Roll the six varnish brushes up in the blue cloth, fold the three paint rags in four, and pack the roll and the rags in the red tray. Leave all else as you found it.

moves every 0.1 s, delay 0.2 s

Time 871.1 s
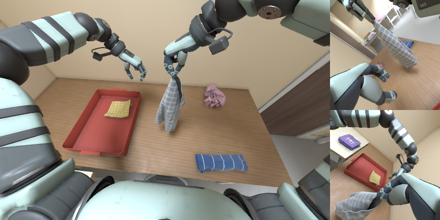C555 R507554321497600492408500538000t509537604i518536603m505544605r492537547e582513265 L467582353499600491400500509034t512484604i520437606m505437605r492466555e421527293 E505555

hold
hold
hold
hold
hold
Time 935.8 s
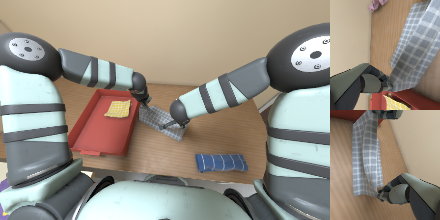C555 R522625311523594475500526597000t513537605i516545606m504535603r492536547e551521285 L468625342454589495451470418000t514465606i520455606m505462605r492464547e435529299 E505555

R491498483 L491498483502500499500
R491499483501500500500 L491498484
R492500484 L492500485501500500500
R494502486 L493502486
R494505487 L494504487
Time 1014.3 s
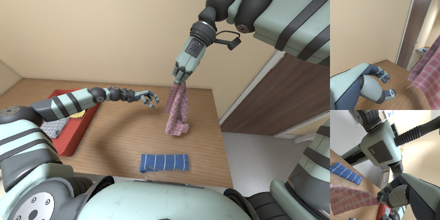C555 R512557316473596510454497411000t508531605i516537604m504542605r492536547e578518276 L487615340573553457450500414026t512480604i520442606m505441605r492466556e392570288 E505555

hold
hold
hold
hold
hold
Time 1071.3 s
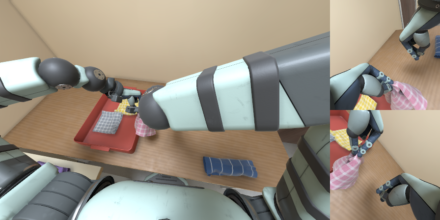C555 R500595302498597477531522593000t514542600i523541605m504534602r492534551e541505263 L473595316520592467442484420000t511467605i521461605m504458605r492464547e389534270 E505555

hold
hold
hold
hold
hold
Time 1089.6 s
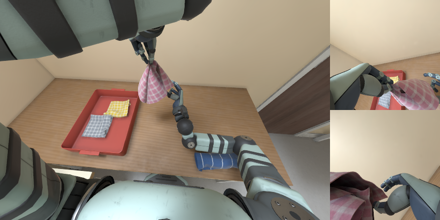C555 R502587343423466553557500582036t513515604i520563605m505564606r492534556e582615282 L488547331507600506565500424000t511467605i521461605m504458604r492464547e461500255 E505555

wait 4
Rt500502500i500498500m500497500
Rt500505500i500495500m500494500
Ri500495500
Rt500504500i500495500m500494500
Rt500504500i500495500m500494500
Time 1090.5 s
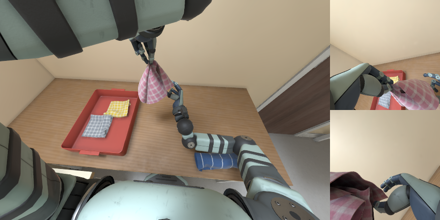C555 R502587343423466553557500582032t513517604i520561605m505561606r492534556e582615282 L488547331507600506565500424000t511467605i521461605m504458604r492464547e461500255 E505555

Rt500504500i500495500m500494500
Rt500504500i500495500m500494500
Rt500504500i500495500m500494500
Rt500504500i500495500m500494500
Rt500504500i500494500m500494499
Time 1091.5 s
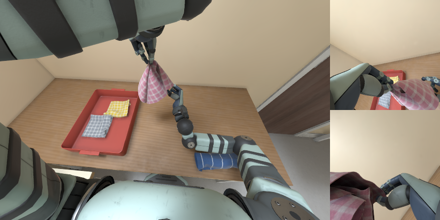C555 R502587343423466554557500582003t513529605i520545606m505543605r492534556e582615282 L488547331507600506565500424000t511467605i521461605m504458604r492464547e461500255 E505555

Rt500507500
Ri499497499
Rt501512496i498495498m499493496r500500499
Rt501520492i496491496m498490494r500500497
Rt502525489i495488495m498487493
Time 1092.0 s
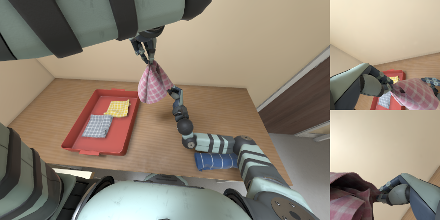C555 R502587343423466554557500582000t513531606i521541605m506541607r492534556e582615282 L488547331507600506565500424000t511467605i521461605m504458604r492464547e461500255 E505555

Rm497488493
Rr500500498
Rr500500498
Rr500500498
Rr500500498
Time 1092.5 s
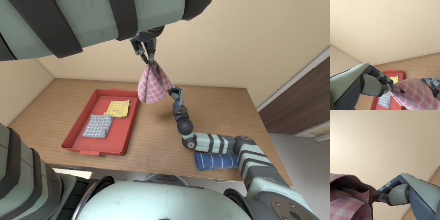C555 R502587343423466553557500582000t513532605i521540605m505539606r492534552e582615282 L488547331507600506565500424000t511467605i521461605m504458604r492464547e461500255 E505555

Rr500500498
Rr500500498
Rr500501498
hold
hold
Rr500501499
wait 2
Rr500501499
hold
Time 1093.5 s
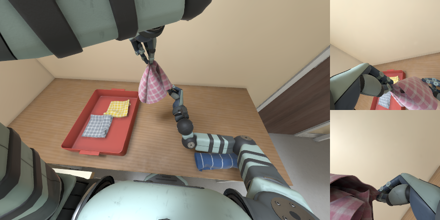C555 R502587343423466553557500582000t513533605i521540605m505538605r492536547e582615282 L488547331507600506565500424000t511467605i521461605m504458604r492464547e461500255 E505555

hold
R503495498498500496500 L496500500500503500500
R506491498495499492500 L493501501501506499500
R506488498493499490500 L492501501501507498500
R505488497493498489500 L492501501501508498500e476499506
R506487496493498488500e523476500 L492501502502509498500
R506487496493498488500 L492501502502508497500
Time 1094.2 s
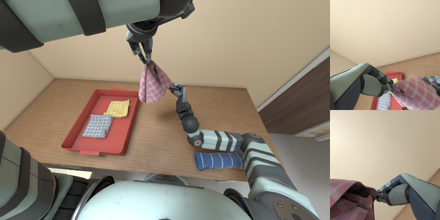C555 R504583343419480555556500583000t513533605i521540605m505538605r492536546e587610283 L486548332509599506558500418000t511467605i521461605m504458604r492464547e455499255 E505555

R505488496494498490500 L494501501501507498500
R503489496495498492500 L495501500501506499500
R502491496495498492500 L496501500501506499500
R500493496495498492500e517463498 L496500500501505498500
R500494496496498493500e509465501 L496500500500505498500e487503506
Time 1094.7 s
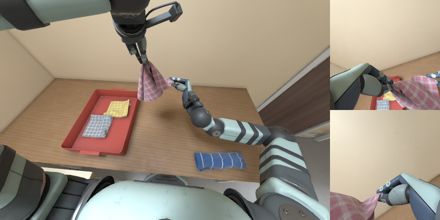C555 R507578342415502553553499585000t514533605i521540605m505537605r492536546e600594283 L483549333513599507545500411000t511467605i521461605m504458605r492464547e444499257 E505555

R503496498496499493500e503469503 L496500500500504499500e487504508
R503496499495499493500 L497501500501504499500e488504508
R504494498495499493500 L497501500501505499500
R505490498493499490500 L497501500501507498500e482506509
R507486497491499486500 L497501499501509497500e477509512
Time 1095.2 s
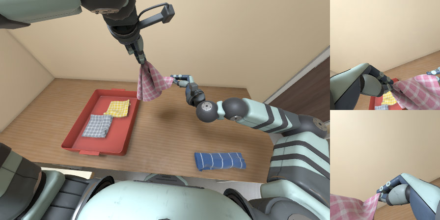C555 R509574341415516550551499586000t514534605i521541605m505537605r492536546e604576284 L481549334516598506537500407000t511467605i521461605m504458605r492464547e436500259 E505555

R508484497491499484500e492453500 L496501499501510497500
R507483496491498484500e495456493 L497501499501511496500e476510510
R507481495492496484500e496459490 L499502499501511496500e475514513
R507481495492496483500e496462487 L499502499500511496500
R507480494492496483500e494462485 L500502499500511495500e479514511
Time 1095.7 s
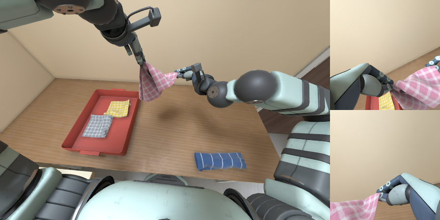C555 R513567339421544543548499588000t514534605i521541605m505537605r492536546e600553285 L481550334523597504520500402000t511467605i521461605m504458605r492464547e424505263 E505555

R505480493493495483500e492462484 L500502499500511495500e478516513
R504480494493495484500e489465485 L498501500500511496500
R504480495492496484500e485468486 L498501499500511496500
R504480495492496484500e481469487 L500502499501511495500
R502482495493496484500e478470487 L500502499501511495500
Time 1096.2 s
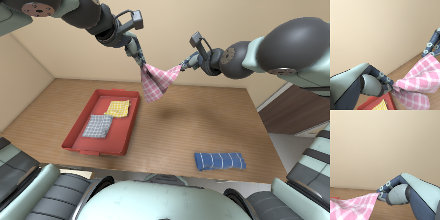C555 R517557337436572529540498592000t515534605i521541605m505535604r492536546e596532277 L480551334531595498499499400000t511467605i521461605m504458605r492464547e413512269 E505555

R500482495494496484500e475470487 L499502500500509496500
R500483495495497483500e471472487 L500502499499507496500
R500484495497498483500e469474486 L501501499499506496500
R500485495498499484500e468476485 L502501499499505496500
R500485496498499485500e466479484 L504502498499505496500
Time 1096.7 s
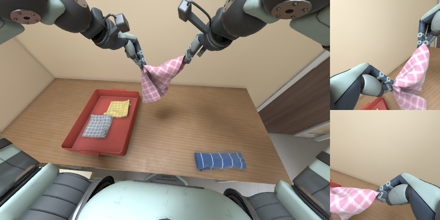C555 R519548334461591515533498594000t515534605i521542605m505534603r492536546e584515269 L481553334538592492481500402000t511467605i521461605m504457605r492464547e405519270 E505555

R500486496497499485500e465482484 L505502498500505497500
R499486496497498485500e465484484 L505502499499504497500
R499487496498498486500e465487484 L505502499499503497500
R499489496499499487500e466491485 L505501499500504497500
R500489496498499487500e466494486 L506501498500504497500
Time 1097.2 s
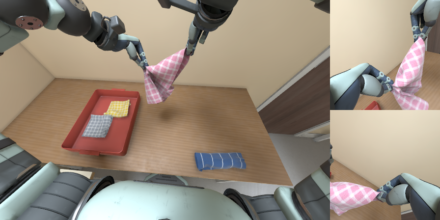C555 R519540332488599510529494595000t515534605i521542605m505534603r492536546e565504260 L483554334543589487473499404000t511467605i521461605m504457605r492464547e403522272 E505555

R500490496498499488500e466495487 L506501498499503497500
R500491497499499489500e469498489 L505501499499503498500
R500494498e481500494 L504500499
R501498498500500498500e493500499
hold
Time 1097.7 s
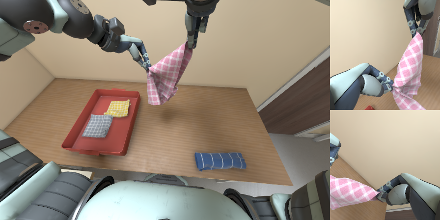C555 R519535331510599507526491596000t515534605i521542605m505533603r492536546e547500252 L485555334547587483467500406000t511467605i521461605m504457605r492464547e402525274 E505555

hold
hold
hold
R501500499 L501500499
hold
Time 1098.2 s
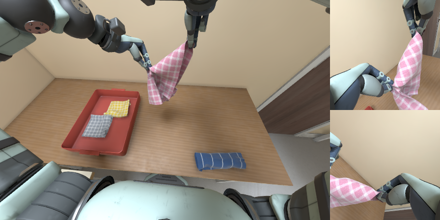C555 R519535331511599507526491596000t515534605i521542605m505533603r492536546e546500251 L486555334547587483467500406000t511467605i521461605m504457605r492464547e402525274 E505555

hold
L502499499
hold
hold
hold
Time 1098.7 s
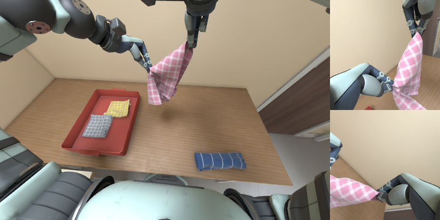C555 R520535331511599507526491596000t515534605i521542605m505533603r492536546e546500251 L486555334547587483467500406000t511467605i521461605m504457605r492464547e402525275 E505555

hold
hold
hold
hold
hold
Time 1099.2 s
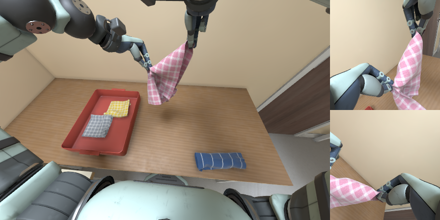C555 R520535331511599507526491596000t515534605i521542605m505533603r492536546e546500251 L486555334547587483467500406000t511467605i521461605m504457605r492464547e402525275 E505555

hold
hold
L505507498499500496500
L509515498498500493500
L509517499498500493500
L509517499498501493500
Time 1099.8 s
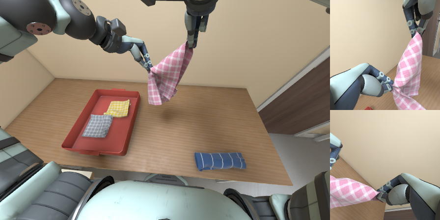C555 R520535331511599507526491596000t515534605i521542605m505533603r492536546e546500251 L487556334549586483467500406000t511467605i521461605m504457605r492464547e401526275 E505555

L510517498497501492500
L509516498498500493500
L506509498499500496500
hold
hold
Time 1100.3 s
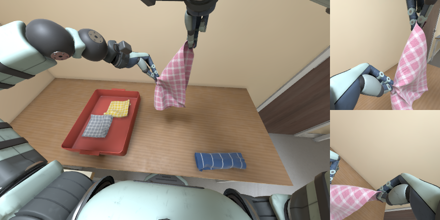C555 R520535331511599507526491596000t515534605i521542605m505533603r492536546e546500251 L492565333560577479466500406000t511467605i521461605m504457605r492464547e397533279 E505555

L501500498
hold
hold
L501499499
Lt504479491i496508496
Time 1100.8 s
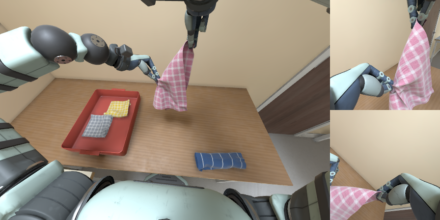C555 R520535331511599507526491596000t515534605i521542605m505533603r492536546e546500251 L492566333561576478466500406000t511467605i521461605m504457605r492464547e397534279 E505555

Lt503490496i499499500m501499499r500501502
Lt502510500i502485502m502484501r500501504
Lt502522500i501474501m502478500r500501504
Lt502526501i499474500m501477500r500501505
Lt501517500m500487500r500501505
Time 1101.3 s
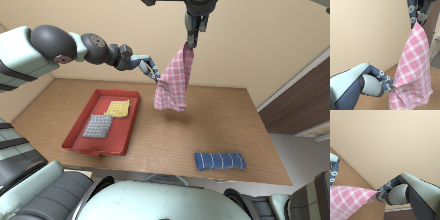C555 R520535331511599507526491596000t515534605i521542605m505533603r492536546e546500251 L492566333561576478466500406000t511466604i521457605m504452605r492465549e397534279 E505555

Lt500507500i499494499m500495500
Lt500501500
hold
hold
hold
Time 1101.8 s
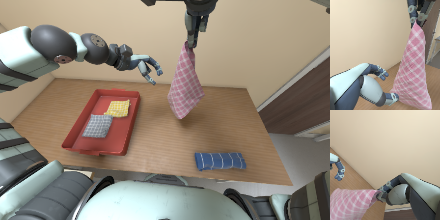C555 R520535331511599507526491596000t515534605i521542605m505533603r492536546e546500251 L492566333561576478466500406046t513490605i520432605m505431605r492466555e397534279 E505555

hold
hold
hold
L499500498
L491502496500500499500
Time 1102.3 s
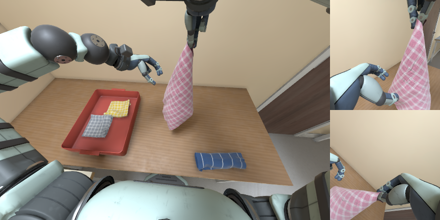C555 R520535331511599507526491596000t515534605i521542605m505533603r492536546e546500251 L492566333561576478466500406045t513490605i520432605m505431605r492466555e397534279 E505555

L483503494499500497500
L479505491498500496500
L478509490498502496500
L479513489498503496500
L481517488498503495500
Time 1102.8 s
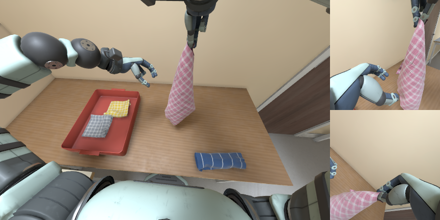C555 R520535331511599507526491596000t515534605i521542605m505533603r492536546e546500251 L486568331564574477466500406045t513490605i520432605m505431605r492466555e391539275 E505555

L483519488498503495500
L485521488498504496500
L489522488499503496500
L492519489499502497500
L496511493
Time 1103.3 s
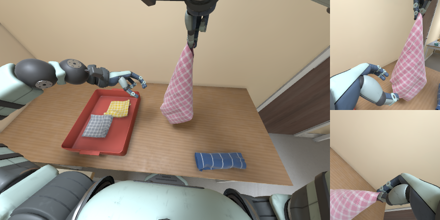C555 R520535331511599507526491596000t515534605i521542605m505533603r492536546e546500251 L475577325568567470460500408045t513490605i520432605m505431605r492466555e382552267 E505555

L500503497500501499500
hold
hold
hold
hold
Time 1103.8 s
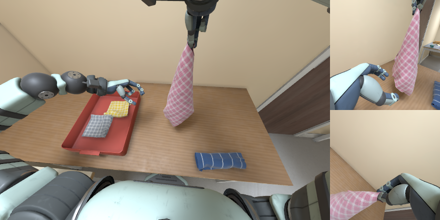C555 R520535331511599507526491596000t515534605i521542605m505533603r492536546e546500251 L473583323570564468458501409045t513490605i520432605m505431605r492466555e379557264 E505555

hold
hold
hold
hold
hold
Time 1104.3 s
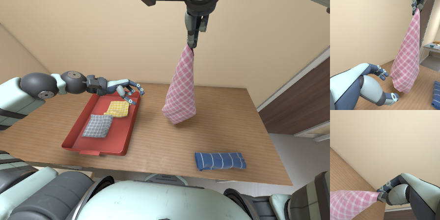C555 R520535331511599507526491596000t515534605i521542605m505533603r492536546e546500251 L473583323570564468458501409045t513490605i520432605m505431605r492466555e379557264 E505555

hold
hold
hold
hold
hold
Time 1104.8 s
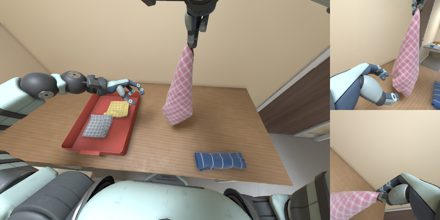C555 R520535331511599507526491596000t515534605i521542605m505533603r492536546e546500251 L473583323570564468458501409045t513490605i520432605m505431605r492466555e379557264 E505555

hold
hold
hold
hold
hold
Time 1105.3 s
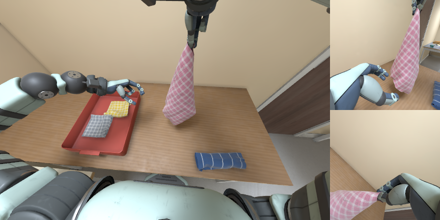C555 R520535331511599507526491596000t515534605i521542605m505533603r492536546e546500251 L473583323570564468458501409045t513490605i520432605m505431605r492466555e379557264 E505555

hold
hold
hold
hold
hold
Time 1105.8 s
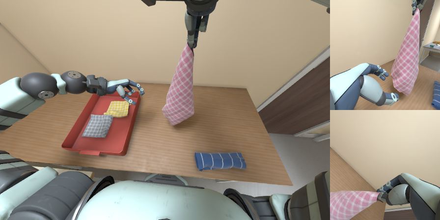C555 R520535331511599507526491596000t515534605i521542605m505533603r492536546e546500251 L473583323570564468458501409045t513490605i520432605m505431605r492466555e379557264 E505555

hold
hold
hold
hold
hold
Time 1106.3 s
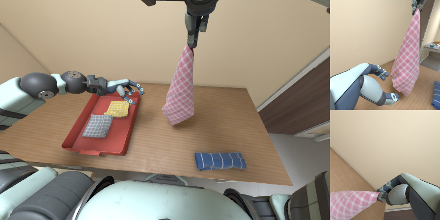C555 R520535331511599507526491596000t515534605i521542605m505533603r492536546e546500251 L473583323570564468458501409045t513490605i520432605m505431605r492466555e379557264 E505555

hold
hold
hold
hold
hold
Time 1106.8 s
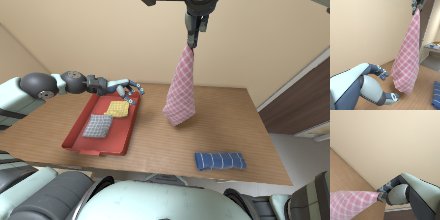C555 R520535331511599507526491596000t515534605i521542605m505533603r492536546e546500251 L473583323570564468458501409045t513490605i520432605m505431605r492466555e379557264 E505555

hold
hold
hold
hold
hold
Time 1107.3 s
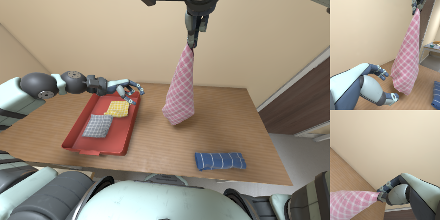C555 R520535331511599507526491596000t515534605i521542605m505533603r492536546e546500251 L473583323570564468458501409045t513490605i520432605m505431605r492466555e379557264 E505555

hold
hold
hold
R503500497500495500500
R504500496500490499500
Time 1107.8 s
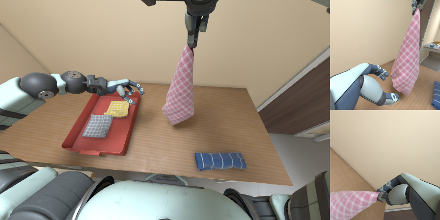C555 R520535331511599507526491596000t515534605i521542605m505533603r492536546e546500251 L473583323570564468458501409045t513490605i520432605m505431605r492466555e379557264 E505555

R505499495500488499500
R504499495500488499500
R504500495500487499500
R504500495501486499500
R504500495501486500500
